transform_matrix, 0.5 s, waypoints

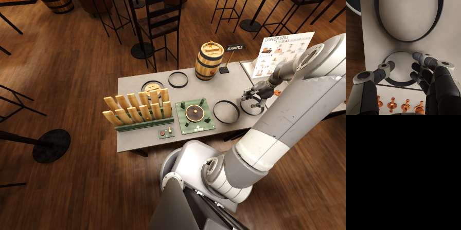R 630 -98 100, -1 0 -100, 70 71 -1, 43, tips 0 -34 176, 30 31 178, 0 32 178, -30 31 178. Base. Camera -7 185 797, 37 20 -91, 47 -88 0
matrix: -0.714 0.700 -0.009 0.630 0.700 0.714 0.001 -0.098 0.008 -0.006 -1.000 0.100; gripper: 0.043; thumb: 0.000 -0.034 0.176; index: 0.030 0.031 0.178; middle: 0.000 0.032 0.178; ring: -0.030 0.031 0.178
base: 0.000 0.000 0.000

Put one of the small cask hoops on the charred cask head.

matrix: -0.622 0.783 0.003 0.669 0.783 0.622 -0.003 -0.149 -0.005 0.000 -1.000 0.078; thumb: 0.000 -0.035 0.176; index: 0.030 0.032 0.178; ring: -0.030 0.032 0.178
